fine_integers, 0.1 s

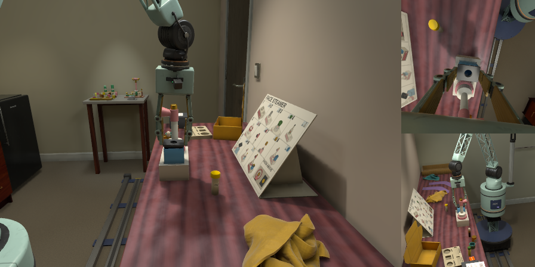R 464 -416 149, 8 5 -100, 2 100 5, 71. Base. Camera -388 -441 423, 95 -8 -29, -8 -100 0
46365,-41593,14912,289,30626,782,7126,0,0,0

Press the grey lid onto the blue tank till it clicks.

46212,-41723,14712,294,30618,774,6162,3,0,0
